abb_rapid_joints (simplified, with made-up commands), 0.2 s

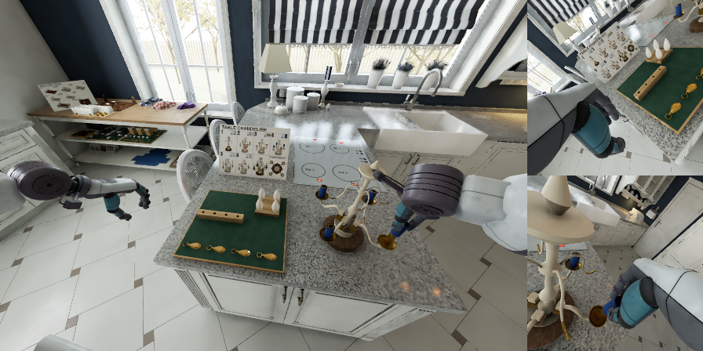R joints 102 66 -102 133 50 -100 118, 535 -326 235, 2 -1 -100, 63 -78 2, 18, tips 21 39 153, 30 78 154, 6 78 154. L joints 104 109 -106 122 84 -43 -2, 428 559 198, 0 0 -100, -97 26 1, 40, tips 22 -28 153, 30 -89 155, 6 -88 155. Torso joints 556. Base. Head 13 40. Camera 129 19 697, 75 17 -64, 22 -98 0
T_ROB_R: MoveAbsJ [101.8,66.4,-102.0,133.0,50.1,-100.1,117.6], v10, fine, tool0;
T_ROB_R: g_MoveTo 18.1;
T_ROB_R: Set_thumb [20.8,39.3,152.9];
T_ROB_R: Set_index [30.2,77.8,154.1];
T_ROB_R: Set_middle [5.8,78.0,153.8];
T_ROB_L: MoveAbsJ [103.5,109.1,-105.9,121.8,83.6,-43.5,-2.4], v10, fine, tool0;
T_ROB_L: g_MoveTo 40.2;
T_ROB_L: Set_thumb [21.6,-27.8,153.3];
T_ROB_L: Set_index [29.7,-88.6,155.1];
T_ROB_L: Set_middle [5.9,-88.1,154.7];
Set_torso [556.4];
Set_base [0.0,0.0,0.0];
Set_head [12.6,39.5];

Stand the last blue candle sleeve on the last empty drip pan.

T_ROB_R: MoveAbsJ [101.1,66.1,-102.2,132.8,49.4,-99.7,118.0], v40, fine, tool0;
T_ROB_R: g_MoveTo 3.2;
T_ROB_R: Set_thumb [22.7,52.0,149.7];
T_ROB_R: Set_index [29.6,69.2,152.2];
T_ROB_R: Set_middle [6.0,74.3,152.6];
T_ROB_L: g_MoveTo 40.5;
T_ROB_L: Set_thumb [21.8,-28.1,153.3];
T_ROB_L: Set_index [29.7,-88.7,155.1];
T_ROB_L: Set_middle [5.9,-88.1,154.6];
Set_base [-0.1,0.1,0.0];
Set_head [12.4,39.5];
